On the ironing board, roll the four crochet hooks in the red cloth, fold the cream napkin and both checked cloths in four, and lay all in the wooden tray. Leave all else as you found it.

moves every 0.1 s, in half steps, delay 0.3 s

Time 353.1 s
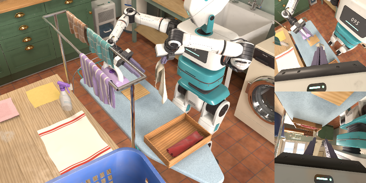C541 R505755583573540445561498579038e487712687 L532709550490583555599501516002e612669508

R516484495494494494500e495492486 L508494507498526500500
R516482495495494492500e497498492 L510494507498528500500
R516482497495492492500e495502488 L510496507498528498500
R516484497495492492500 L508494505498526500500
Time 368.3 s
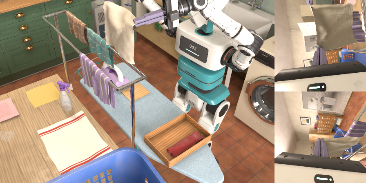C541 R464627543452516414514598510002e502664659 L494631500406517471515598510002e619662512

R508566505 L508566505
R506570504 L508570505
R506566504 L508566505
R508548505 L508550505
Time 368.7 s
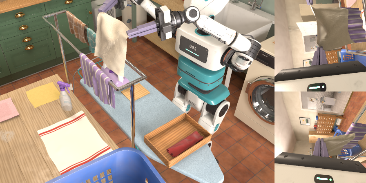C541 R459637539452516414514599510002e498669660 L489640497406516471514599510002e619666509

R508530505 L506530504
R504514502e501500508 L502514504
L500504502
R500500500
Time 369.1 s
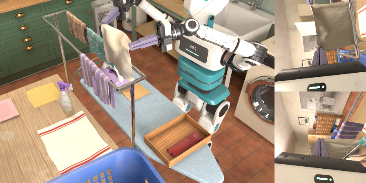C541 R461652541452515414514599510002e495674667 L491656498406516471514599510002e624669504

hold
hold
L500500500
hold
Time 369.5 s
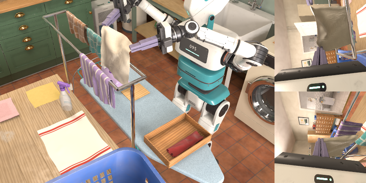C541 R461654541452516414514599510002e495674668 L491658498406517471514598510002e625669504

hold
hold
hold
hold
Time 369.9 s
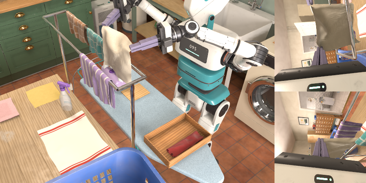C541 R461654541452516414514598510002e495674668 L491658498406517471514598510002e625669504

hold
hold
hold
hold
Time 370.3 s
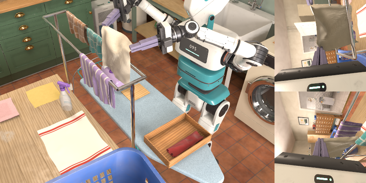C541 R461654541452516414514598510002e495674668 L491658498406517471514598510002e625669504

hold
hold
hold
R502504502 L504504502
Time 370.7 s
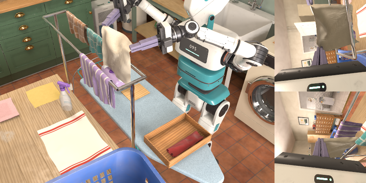C541 R461654541452516414514598510002e495674668 L491658498406517471514598510002e625669504

R506510504 L508510505
R511518509 L513516509
R517524513 L517524513
R525530518 L523530516e525502494
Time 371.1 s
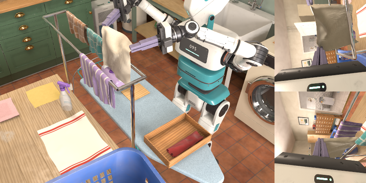C541 R461654541452516414514598510002e495674668 L491658498406517471514598510002e625669504

R527534520 L527534518e528504494
R531532520 L529532522e525506494
R533530522 L529528520
R534528524502500498500 L529526520
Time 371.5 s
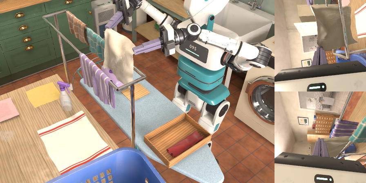C541 R465659544452516414514599510002e495676672 L495663501406516471514598510002e629670502

R534526524 L531524522500500498500
R534526524e508504525 L531522520
R534526522 L527522520502500498500
R531528520502500498500 L525526518
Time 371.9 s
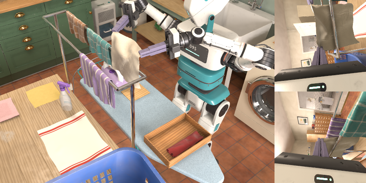C541 R472666549452516414514598510002e495679678 L502670506406517471514598510002e635672501

R527532520 L523530518500500498500
R527538518502500498500 L521534516502500498500
R527542518502500496500 L521534516502500498500e507520486
R523544516 L519536513502500496500e501528482
